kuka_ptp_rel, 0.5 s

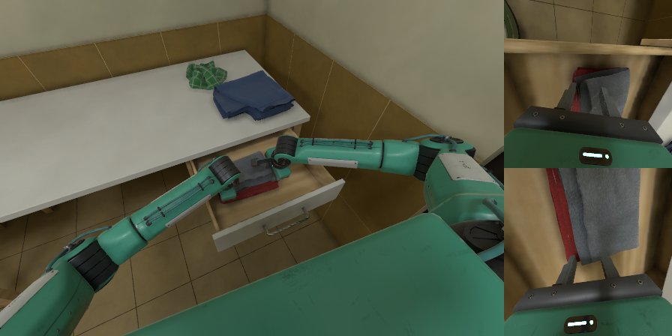R joints 51 51 -79 100 47 -62 -38, 590 -280 735, 33 3 -94, 94 8 33, 46. L joints 46 4 -74 83 27 -87 159, 569 -86 741, 33 -1 -94, 94 -4 33, 46. Torso joints 643. Base. Head -20 52. Camera 126 -28 1427, 58 -21 -79, -34 -94 0

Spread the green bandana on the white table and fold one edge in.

R: PTP_REL {A1 3.26, A2 2.04, A3 1.54, A4 4.54, A5 4.17, A6 -5.62, A7 -0.52}
L: PTP_REL {A1 2.29, A2 0.26, A3 2.37, A4 4.35, A5 3.57, A6 -5.97, A7 -0.59}
SET_torso({t1 1.1})
